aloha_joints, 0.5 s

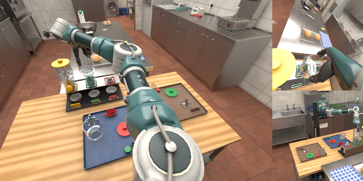R joints 92 61 -81 55 -132 88 -107, 585 -623 307, 1 -1 -100, 13 -99 1, 84, tips 15 -1 124, 23 100 126, 6 96 125, -10 43 56, -22 42 51. Torso joints 765. Base. Head -71 42. Camera 81 -86 673, 24 -70 -67, -95 -32 0
[1.600, 1.070, -1.405, 0.953, -2.308, 1.539, -1.865, 0.88, 0.015, -0.001, 0.124, 0.023, 0.100, 0.126, 0.006, 0.096, 0.125, -0.010, 0.043, 0.056, -0.022, 0.042, 0.051, 0.765, 0.000, 0.000, 0.000, -1.242, 0.732]

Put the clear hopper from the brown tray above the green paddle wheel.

[1.593, 1.072, -1.406, 0.957, -2.307, 1.535, -1.859, 0.90, 0.015, -0.003, 0.124, 0.023, 0.101, 0.126, 0.006, 0.098, 0.125, -0.010, 0.043, 0.055, -0.021, 0.042, 0.051, 0.765, 0.000, 0.000, 0.000, -1.240, 0.732]
